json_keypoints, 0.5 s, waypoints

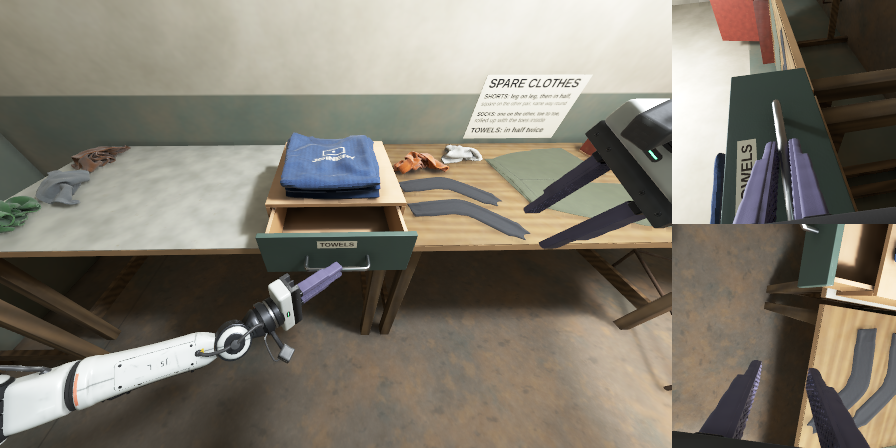R 411 -327 1100, 34 1 -94, 94 2 34, 50. L 484 1 870, 65 -75 -7, -6 5 -100, 13. Base. Head 0 43. Camera 156 0 1341, 73 0 -69, 0 -100 0
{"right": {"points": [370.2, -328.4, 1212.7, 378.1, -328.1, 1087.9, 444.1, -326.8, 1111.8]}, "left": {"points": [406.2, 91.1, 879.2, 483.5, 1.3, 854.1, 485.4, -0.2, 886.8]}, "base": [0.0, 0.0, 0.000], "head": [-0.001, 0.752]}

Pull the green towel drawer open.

{"right": {"points": [368.3, -327.4, 1213.5, 376.6, -327.1, 1088.8, 442.5, -325.8, 1112.9]}, "left": {"points": [376.2, 91.3, 888.9, 454.1, 1.0, 872.2, 454.8, 0.1, 892.7]}, "base": [-0.1, 0.0, 0.000], "head": [-0.003, 0.752]}
